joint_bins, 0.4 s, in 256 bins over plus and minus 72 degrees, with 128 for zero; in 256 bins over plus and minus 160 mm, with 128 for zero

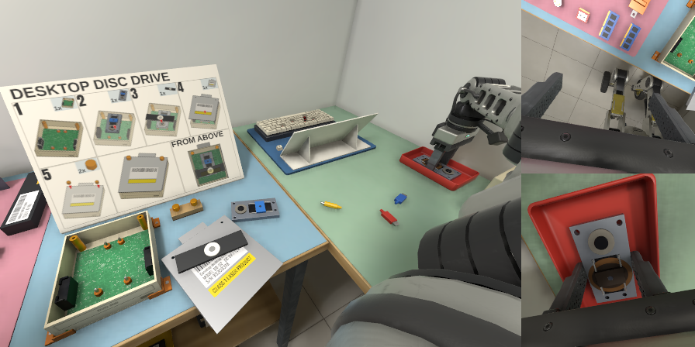R joints 115 94 -122 34 -85 85 -48, 179 -779 17, 1 0 -100, 21 98 0, 55. L joints -21 134 42 107 132 -89 40, 371 253 257, 0 0 -100, 0 -100 0, 110. Torso joints 307. Head -40 38. Camera 106 -55 393, 60 -51 -62, -64 -77 0

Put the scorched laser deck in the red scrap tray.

127 127 126 127 131 127 127 158 128 128 128 128 128 128 128 255 128 128 128
